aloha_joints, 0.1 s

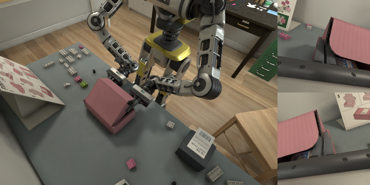R joints 62 4 -129 90 -23 -103 131, 462 -6 103, 100 0 -3, 0 -100 -7, 2. L joints 54 37 -120 106 -43 -98 128, 450 180 102, 99 12 -3, 12 -99 7, 2. Torso joints 463. Base. Camera 687 468 699, -45 -42 -79, -73 68 5
[0.943, 0.640, -2.095, 1.842, -0.757, -1.705, 2.240, 0.02, 1.090, 0.068, -2.257, 1.574, -0.395, -1.801, 2.293, 0.02, 0.463, 0.000, 0.000, 0.000]

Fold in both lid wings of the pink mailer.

[0.943, 0.642, -2.094, 1.845, -0.752, -1.700, 2.240, 0.00, 1.089, 0.067, -2.258, 1.570, -0.396, -1.800, 2.295, 0.20, 0.463, 0.000, 0.000, 0.000]
